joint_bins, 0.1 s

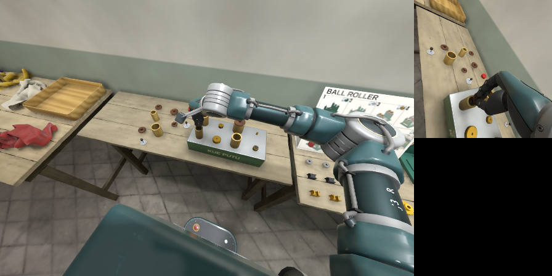R joints 83 12 -88 107 51 -65 49, 463 197 191, 8 3 -100, 63 77 7, 5, tips 15 36 124, 24 54 125, 6 58 125, -10 43 56, -22 42 51. Torso joints 708. Base. Camera 121 25 618, 53 21 -82, 36 -93 0

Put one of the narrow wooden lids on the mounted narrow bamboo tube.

126 128 126 128 125 129 129 0 128 128 128 128 128 128 128 128 128 128 128 128 128 128 128 128 128 128 128
